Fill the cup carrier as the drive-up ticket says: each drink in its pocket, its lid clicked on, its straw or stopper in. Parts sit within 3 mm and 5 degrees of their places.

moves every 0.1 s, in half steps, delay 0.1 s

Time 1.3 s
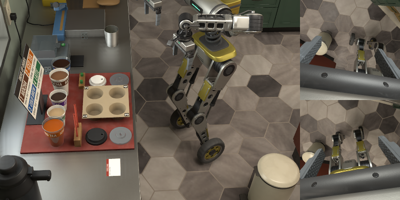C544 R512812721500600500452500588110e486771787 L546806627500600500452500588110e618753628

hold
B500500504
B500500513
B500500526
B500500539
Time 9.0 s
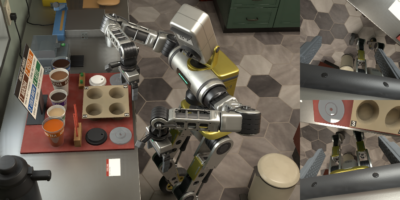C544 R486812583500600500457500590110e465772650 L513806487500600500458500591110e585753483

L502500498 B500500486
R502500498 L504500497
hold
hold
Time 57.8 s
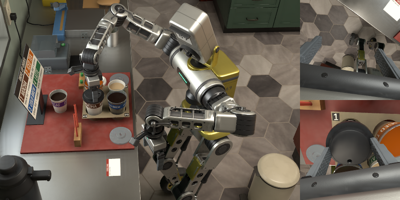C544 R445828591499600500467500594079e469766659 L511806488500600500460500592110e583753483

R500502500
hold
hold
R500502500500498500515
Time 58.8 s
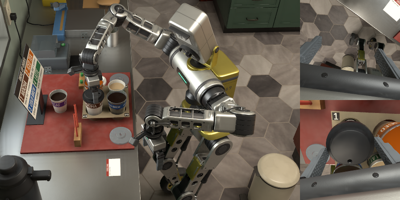C544 R445828591500600500466500594094e469766659 L511806488500600500460500592110e583753483

R503472495500498500500
R520458478500490500500
R542458462500480500465
R559474444500472500500e505478460
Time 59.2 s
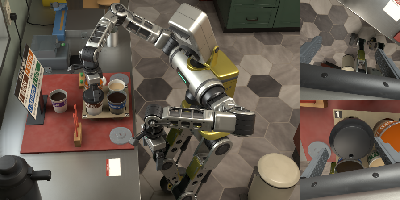C544 R448822588500600500461500592091e470763656 L511806488500600500460500592110e583753483

R571492434500468500500e503482449
R574506429500466500500e501490441
R572520429500466500500e501496439
R565540435500470498500
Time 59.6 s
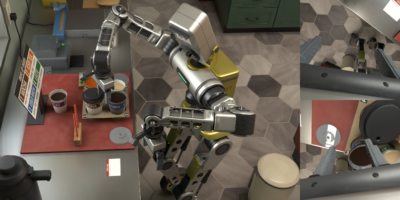C544 R463821574500600500440500580059e470760644 L511806488500600500460500592110e583753483

R559560444500474498500
R545578459498480500500
R531590470498486500500
R519594482500490500500e490536467
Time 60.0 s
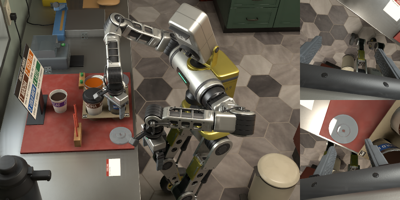C544 R475835563500600500427500568059e468767633 L511806488500600500460500592110e583753483

R510590488500494500500e492534471
R505568495
R502544498
R500522500
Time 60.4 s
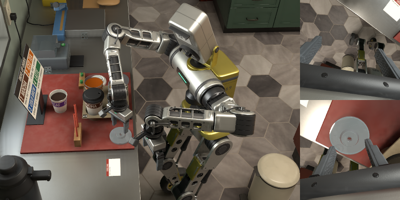C544 R477852561500600500424500565059e467773628 L511806488500600500460500592110e583753483

hold
hold
hold
R500514500
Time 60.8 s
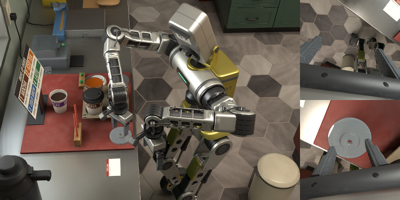C544 R477854561500600500424500565059e467774628 L511806488500600500460500592110e583753483

R500528498
R500530498
R500526500
hold
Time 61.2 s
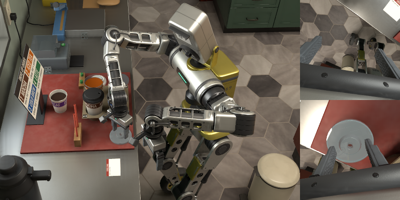C544 R477860561500600500424500565059e466777626 L511806488500600500460500592110e583753483

R500504500
R500500500
R500500500500498500481
hold
hold
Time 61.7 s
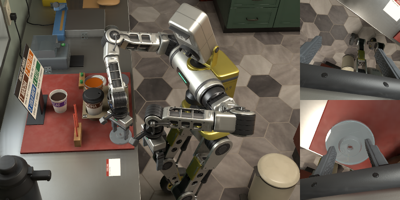C544 R477860561500600500424500565044e466777626 L511806488500600500460500592110e583753483

hold
hold
R500500500500500500495
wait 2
R500484500
R500462500
R500432500e509460515
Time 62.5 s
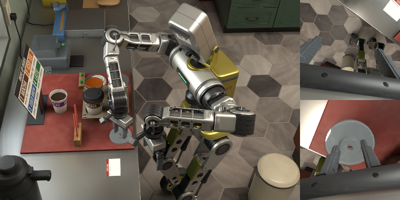C544 R477858561500600500424500565043e466776627 L511806488500600500460500592110e583753483

R500406502e514448518
R503394504e515450524
R506394511e515454528
R514402532e514454542
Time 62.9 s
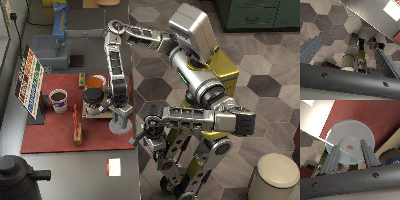C544 R477838561500600500424500565043e469765632 L511806488500600500460500592110e583753483

R521416555e514456563
R515444581
R502470595500502498500
R475494596
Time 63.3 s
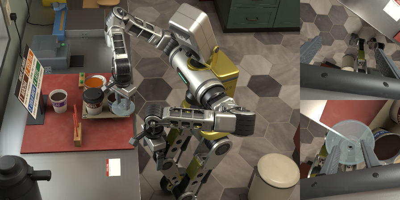C544 R480822575500600499424500565043e471759650 L511806488500600500460500592110e583753483

R453508586e502520587
R452512560
R466508533
R482506514
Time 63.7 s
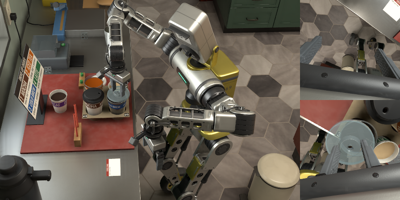C544 R472823591501600499424501565043e472763664 L511806488500600500460500592110e583753483

R493502505
hold
hold
R502510502
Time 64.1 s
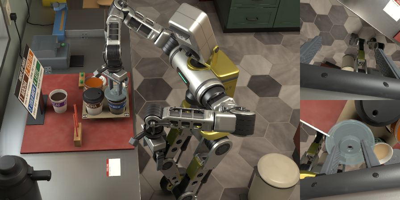C544 R470823592501600499424501565043e472763665 L511806488500600500460500592110e583753483

R507520505
R507526507
R505526505
R503522504
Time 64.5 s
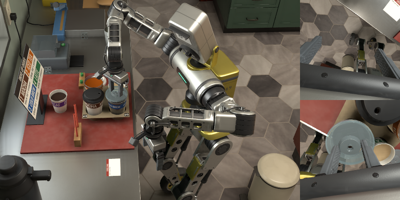C544 R472827593501600500424501565043e471765665 L511806488500600500460500592110e583753483

R500520502
R500520500
R500522500
R500530500
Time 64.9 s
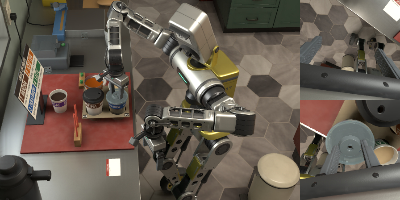C544 R472831593500600499424500565043e470767665 L511806488500600500460500592110e583753483

R500536502
R500538502502500498500
R500534502
R500528502
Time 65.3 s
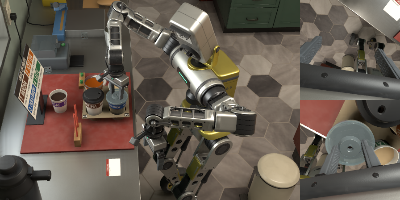C544 R472831593499600499424500565044e470767665 L511806488500600500460500592110e583753483

R500520502e500500498
R500512502
R500504502
hold
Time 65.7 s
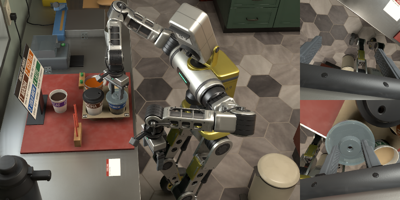C544 R472831593500600499424500565044e471766665 L511806488500600500460500592110e583753483

hold
hold
hold
R502504500500500500515
hold
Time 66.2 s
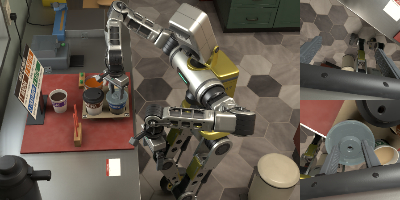C544 R472831593500600499424500565049e471766665 L511806488500600500460500592110e583753483

hold
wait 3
R497490505
R494476511
R482466534
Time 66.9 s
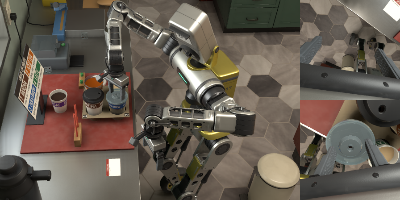C544 R471829594500600499424500565059e471766667 L511806488500600500460500592110e583753483

R470468559500500500525
R460480579
R456492590502500500500e529526576
R453500594e532530573
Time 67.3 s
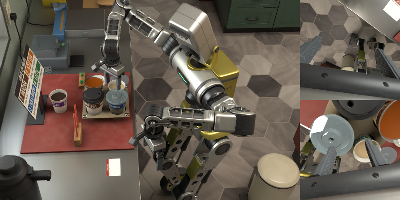C544 R464824608500600499424501565059e476770682 L511806488500600500460500592110e583753483

R453506594e533538569
R453514594e534540563
R452520592e535540555
R456528590e533540547
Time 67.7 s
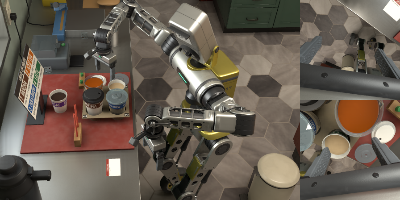C544 R454826628500600500424501565084e484778696 L511806488500600500460500592110e583753483

R457540585502500500500
R461558576
R468574565
R476584547
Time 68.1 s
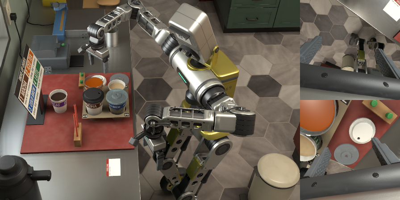C544 R445836646501600500424501565084e490787703 L511806488500600500460500592110e583753483

R485586529
R492568514
R499544504
R500520500
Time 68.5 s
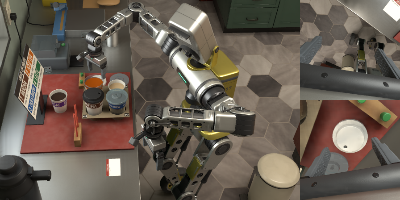C544 R443852652501600500424500565084e491791704 L511806488500600500460500592110e583753483

R500506500
hold
hold
R502514500
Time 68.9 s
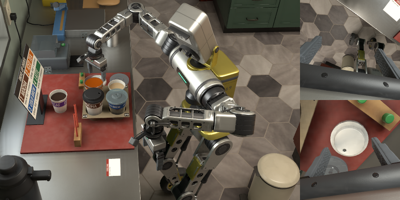C544 R443854652501600500424500565084e491791704 L511806488500600500460500592110e583753483

R502528498
R502532498500498502500
R500526500
R500514500500500500500
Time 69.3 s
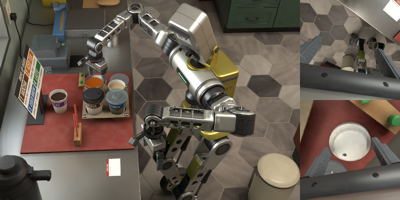C544 R443860652500600501424499565084e491792704 L511806488500600500460500592110e583753483

R500504500
hold
R500500500500500500481
hold
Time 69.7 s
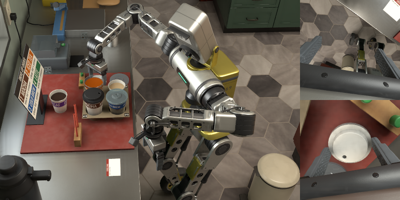C544 R443861652500600501424500565076e490792704 L511806488500600500460500592110e583753483

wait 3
R500500500500500500495
hold
hold
R500482500
R502462500
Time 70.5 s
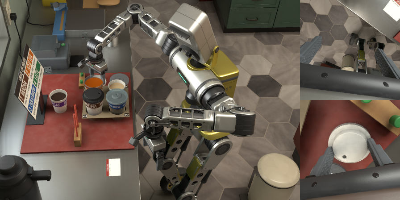C544 R443859652500600501424500565069e491792704 L511806488500600500460500592110e583753483

R516436501
R537418501
R560416497
R579430489
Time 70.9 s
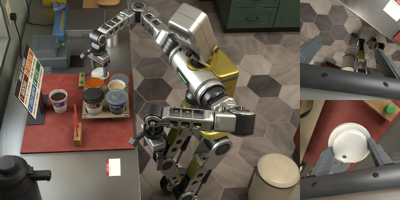C544 R450843651500600500424499565069e495793708 L511806488500600500460500592110e583753483

R589444475
R587456455
R570468430500498498500
R548478408e445446457
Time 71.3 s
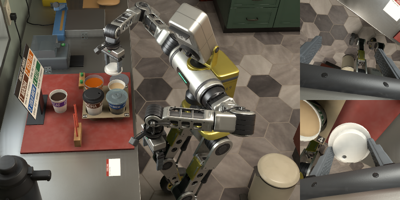C544 R468833642499600501423499564069e495791707 L511806488500600500460500592110e583753483

R519486397
R499492396
R493498418
R490498447
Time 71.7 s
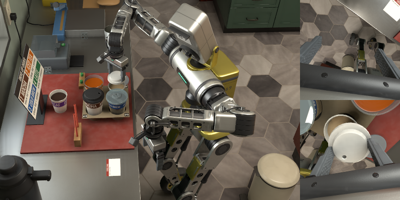C544 R469831622500600501423499564069e481778693 L511806488500600500460500592110e583753483

R493500475
hold
R500502498
hold
hold
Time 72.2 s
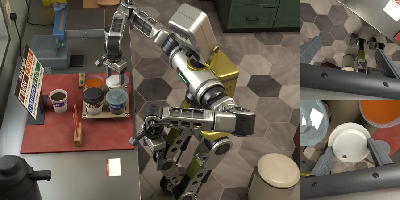C544 R469831619500600500423500564069e479777690 L511806488500600500460500592110e583753483

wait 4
R503510504
R505522507
R508526509
R505524507
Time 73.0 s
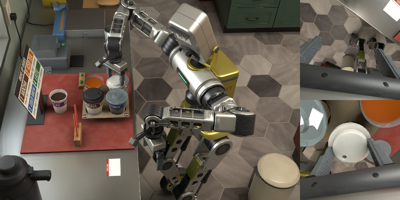C544 R469834620500600500423500564069e480779691 L511806488500600500460500592110e583753483

R503522504
R500520502
R500522500
R500524500
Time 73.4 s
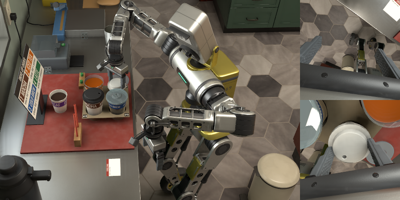C544 R470838620500600500423500564069e480781692 L511806488500600500460500592110e583753483

R500532500
R500536502
R500538502
R500536502
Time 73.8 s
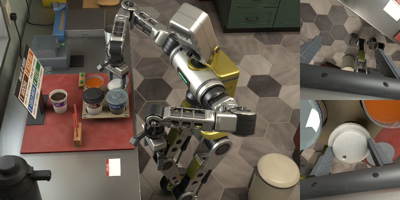C544 R470839620499600500423500564069e480781692 L512806488500600500460500592110e583753483

R500530502
R500522502e498500498
R500514502e500494498
R500508502
R500506502
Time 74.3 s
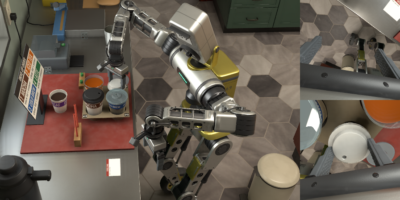C544 R470838620500600500423500564069e480780692 L511807488500600500460500592110e583753483

hold
hold
hold
R500506502500500500515
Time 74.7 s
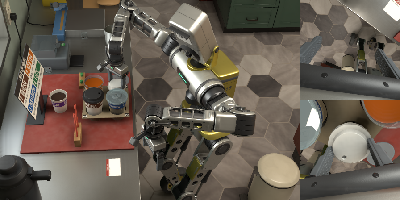C544 R470838620500600500423500564069e480780692 L511806488500600500460500592110e583753483

hold
hold
R500506500
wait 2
R500490502
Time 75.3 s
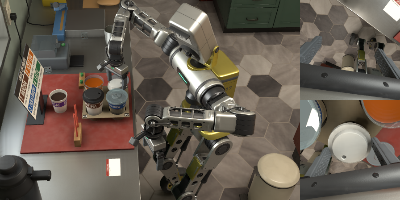C544 R470838620500600500423500564083e480780692 L511806488500600500460500592110e583753483

R500474510
R500464535
R502466563500500500475
R501484589
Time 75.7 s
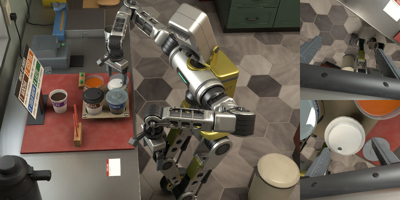C544 R470832628500600500423500564075e486782698 L511806488500600500460500592110e583753483

R501508602502500500500
R500534600
R503556589502502500500
R502576567
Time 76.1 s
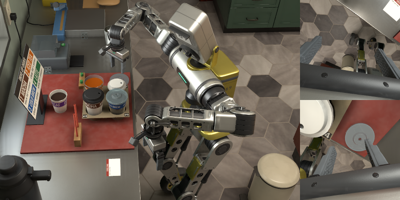C544 R470838649500600500424500565059e503797712 L511806488500600500460500592110e583753483

R500586545
R500572522
R500548508
R500524502
